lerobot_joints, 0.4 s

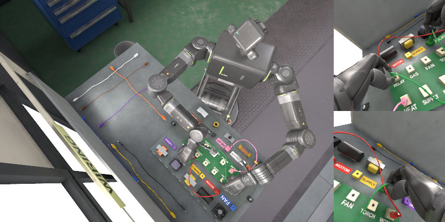R joints 105 24 -99 92 57 -77 100, 617 -60 70, 6 16 -99, 93 -37 0, 5, tips 15 32 124, 17 61 125, 6 43 71, -10 41 61, -21 40 55. L joints 83 37 -63 80 75 -67 15, 644 154 77, -8 -16 -98, -90 44 1, 6, tips 15 -31 124, 16 -61 125, 6 -44 71, -10 -41 61, -22 -40 56. Torso joints 191. Base. Camera 754 -116 1169, -30 -14 -94, -38 92 -1
{"right_j1.pos": 104.9, "right_j2.pos": 23.7, "right_j3.pos": -98.6, "right_j4.pos": 92.0, "right_j5.pos": 57.1, "right_j6.pos": -76.8, "right_j7.pos": 99.6, "right_grip.pos": 5, "right_thumb_x.pos": 15.2, "right_thumb_y.pos": 32.1, "right_thumb_z.pos": 124.1, "right_index_x.pos": 16.5, "right_index_y.pos": 61.2, "right_index_z.pos": 125.3, "right_middle_x.pos": 6.3, "right_middle_y.pos": 43.5, "right_middle_z.pos": 70.6, "right_ring_x.pos": -9.9, "right_ring_y.pos": 41.0, "right_ring_z.pos": 61.3, "right_little_x.pos": -21.4, "right_little_y.pos": 40.3, "right_little_z.pos": 55.4, "left_j1.pos": 83.2, "left_j2.pos": 37.1, "left_j3.pos": -62.7, "left_j4.pos": 79.5, "left_j5.pos": 75.2, "left_j6.pos": -66.6, "left_j7.pos": 14.7, "left_grip.pos": 7, "left_thumb_x.pos": 14.9, "left_thumb_y.pos": -31.0, "left_thumb_z.pos": 123.8, "left_index_x.pos": 16.2, "left_index_y.pos": -60.6, "left_index_z.pos": 124.8, "left_middle_x.pos": 6.2, "left_middle_y.pos": -44.0, "left_middle_z.pos": 70.7, "left_ring_x.pos": -10.1, "left_ring_y.pos": -40.5, "left_ring_z.pos": 61.3, "left_little_x.pos": -21.8, "left_little_y.pos": -40.3, "left_little_z.pos": 55.7, "t1.pos": 191.3, "forward.pos": 0.0, "left.pos": 0.0, "turn_left.pos": 0.0}

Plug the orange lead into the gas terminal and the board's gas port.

{"right_j1.pos": 106.7, "right_j2.pos": 25.3, "right_j3.pos": -97.6, "right_j4.pos": 93.9, "right_j5.pos": 58.6, "right_j6.pos": -78.2, "right_j7.pos": 98.8, "right_grip.pos": 17, "right_thumb_x.pos": 15.1, "right_thumb_y.pos": 24.8, "right_thumb_z.pos": 124.3, "right_index_x.pos": 15.0, "right_index_y.pos": 68.9, "right_index_z.pos": 125.5, "right_middle_x.pos": 6.2, "right_middle_y.pos": 43.5, "right_middle_z.pos": 73.3, "right_ring_x.pos": -9.9, "right_ring_y.pos": 40.9, "right_ring_z.pos": 64.1, "right_little_x.pos": -21.5, "right_little_y.pos": 40.2, "right_little_z.pos": 58.0, "left_j1.pos": 84.9, "left_j2.pos": 37.3, "left_j3.pos": -61.9, "left_j4.pos": 79.1, "left_j5.pos": 76.1, "left_j6.pos": -68.3, "left_j7.pos": 14.0, "left_grip.pos": 17, "left_thumb_x.pos": 14.9, "left_thumb_y.pos": -24.6, "left_thumb_z.pos": 123.9, "left_index_x.pos": 15.0, "left_index_y.pos": -69.1, "left_index_z.pos": 125.2, "left_middle_x.pos": 5.7, "left_middle_y.pos": -43.9, "left_middle_z.pos": 73.3, "left_ring_x.pos": -10.1, "left_ring_y.pos": -40.5, "left_ring_z.pos": 64.4, "left_little_x.pos": -20.9, "left_little_y.pos": -38.9, "left_little_z.pos": 59.2, "t1.pos": 191.7, "forward.pos": 0.1, "left.pos": 0.0, "turn_left.pos": 0.0}
